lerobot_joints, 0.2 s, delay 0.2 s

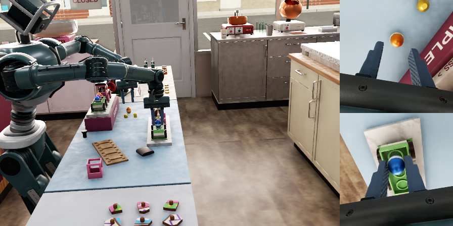R joints 96 10 -114 62 -74 73 138, 563 -63 937, 0 1 -100, -100 0 0, 26. L joints 100 74 -117 109 -94 72 -41, 399 375 913, 0 0 -100, -97 -25 0, 40. Torso joints 431. Base. Camera 591 -1632 1508, 2 95 -32, 100 -3 -5
{"right_j1.pos": 95.6, "right_j2.pos": 10.5, "right_j3.pos": -113.6, "right_j4.pos": 62.3, "right_j5.pos": -73.6, "right_j6.pos": 72.8, "right_j7.pos": 138.0, "right_grip.pos": 23, "left_j1.pos": 99.6, "left_j2.pos": 73.9, "left_j3.pos": -117.2, "left_j4.pos": 108.9, "left_j5.pos": -93.5, "left_j6.pos": 72.0, "left_j7.pos": -40.6, "left_grip.pos": 36, "t1.pos": 430.8, "forward.pos": 0.0, "left.pos": 0.0, "turn_left.pos": 0.0}

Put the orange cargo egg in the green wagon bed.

{"right_j1.pos": 95.5, "right_j2.pos": 10.5, "right_j3.pos": -113.7, "right_j4.pos": 62.3, "right_j5.pos": -73.7, "right_j6.pos": 72.5, "right_j7.pos": 138.2, "right_grip.pos": 20, "left_j1.pos": 99.1, "left_j2.pos": 73.5, "left_j3.pos": -117.3, "left_j4.pos": 108.5, "left_j5.pos": -93.6, "left_j6.pos": 71.8, "left_j7.pos": -40.3, "left_grip.pos": 36, "t1.pos": 430.8, "forward.pos": -0.2, "left.pos": 0.0, "turn_left.pos": 0.0}
